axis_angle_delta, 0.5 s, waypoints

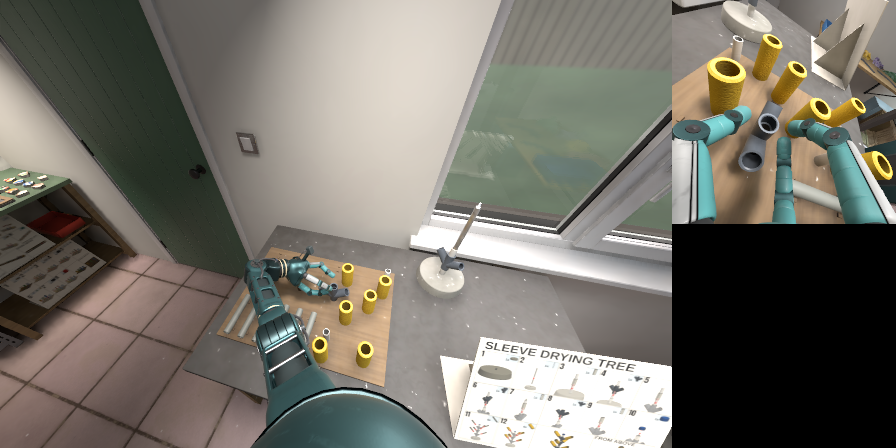R 517 100 106, -11 -87 -47, -99 12 0, 37, tips 0 -52 153, 12 7 152, -12 7 152. Base. Head 8 43. Camera 112 12 791, 72 10 -68, 14 -99 0

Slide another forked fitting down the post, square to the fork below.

position: 0.0 -1.3 -2.3; rotation: 0.93 -0.38 0.05 0.1; gripper: 3.7; thumb: 0.0 0.0 0.0; index: 0.0 0.0 0.0; middle: 0.0 0.0 0.0
base: 0.0 0.0 0.0
head: 0.1 0.0
